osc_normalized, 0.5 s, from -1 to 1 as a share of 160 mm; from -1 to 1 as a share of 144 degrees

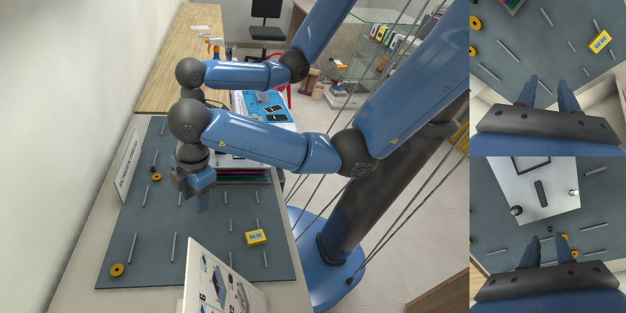R 526 -28 110, -1 -1 -100, 9 100 -1, 31. L 512 203 128, 0 0 -100, -64 77 0, 42. Base. Camera 470 555 593, -9 -73 -68, -100 6 6

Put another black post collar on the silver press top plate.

[0.081, 0.014, -0.343, 0.001, 0.000, 0.033, 0.34, 0.000, 0.000, 0.000, 0.000, 0.000, 0.000, 0.11, 0.000, 0.000, 0.000]
